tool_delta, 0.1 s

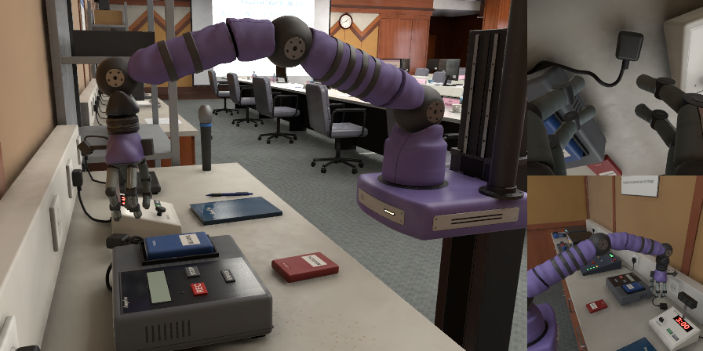R -257 287 900, 6 100 -2, 2 2 100, 53, tips 18 -39 146, 18 30 146, -18 31 146, -18 -31 146. Camera 399, 0 24 97, 100 0 0

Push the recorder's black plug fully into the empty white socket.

R521516510500499526505t500502500i500507501m500507501r500494501
